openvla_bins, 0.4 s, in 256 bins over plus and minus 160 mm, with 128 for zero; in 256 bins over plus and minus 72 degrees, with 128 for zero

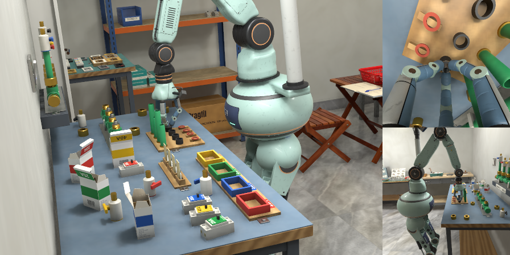R -84 -18 1831, 7 95 30, -96 15 -25, 11, tips 0 -13 147, 11 6 148, -13 7 147. Base. Camera 574, -8 -95 -30

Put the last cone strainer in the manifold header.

128 123 126 128 128 128 0 128 133 125 122 124 124 135 125 124 128 128 128
